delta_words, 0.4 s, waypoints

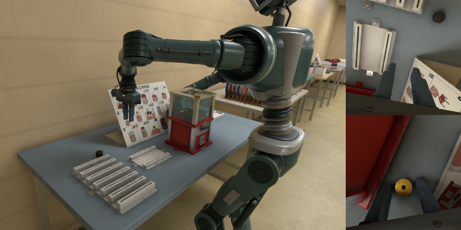R 41 517 1196, -4 91 -42, -100 -1 7, 41. L -175 354 937, 1 100 1, -78 0 63, 26. Base. Camera 1255, 2 33 94, 100 -6 0

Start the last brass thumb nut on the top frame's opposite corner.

R right 0 close 40 L near 1 tipnear 1 B499500500
